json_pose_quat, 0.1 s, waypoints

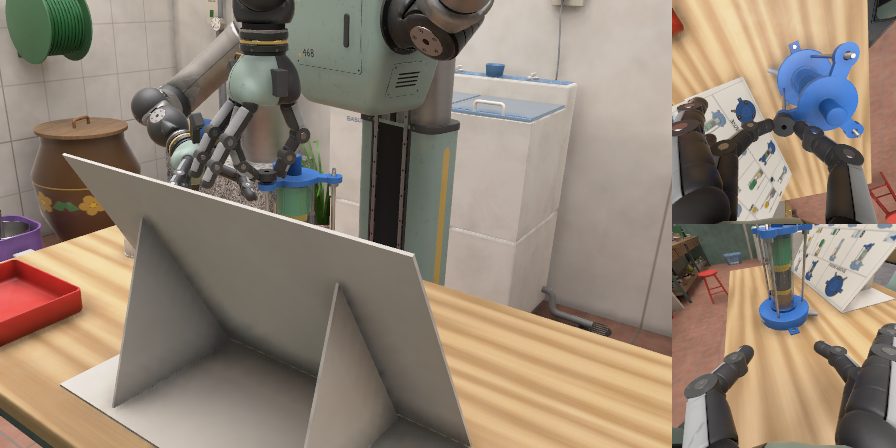R 433 92 95, 6 94 -35, 100 -6 0, 70, tips 0 -45 145, 23 101 130, 0 43 147, -23 102 129. L 501 311 209, 0 0 -100, -98 20 0, 20, tips 0 20 144, 23 -88 140, 0 -18 146, -23 -88 140. Camera 969 977 438, -62 -70 -35, -75 66 2
{"right": {"position": [0.433, 0.092, 0.095], "rotation": [0.389, -0.598, -0.562, -0.418], "gripper": 0.070, "thumb": [0.000, -0.045, 0.145], "index": [0.023, 0.101, 0.130], "middle": [0.000, 0.043, 0.147], "ring": [-0.023, 0.102, 0.129]}, "left": {"position": [0.501, 0.311, 0.209], "rotation": [0.001, 0.631, -0.776, 0.000], "gripper": 0.020, "thumb": [0.000, 0.020, 0.144], "index": [0.023, -0.088, 0.140], "middle": [0.000, -0.018, 0.146], "ring": [-0.023, -0.088, 0.140]}}

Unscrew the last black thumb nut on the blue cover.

{"right": {"rotation": [0.392, -0.598, -0.563, -0.414], "index": [0.023, 0.103, 0.129], "ring": [-0.023, 0.102, 0.130]}, "left": {"position": [0.501, 0.310, 0.210], "rotation": [0.001, 0.803, -0.596, 0.000], "gripper": 0.023, "thumb": [0.000, 0.021, 0.144], "index": [0.023, -0.093, 0.136], "middle": [0.000, -0.020, 0.146], "ring": [-0.023, -0.092, 0.138]}}
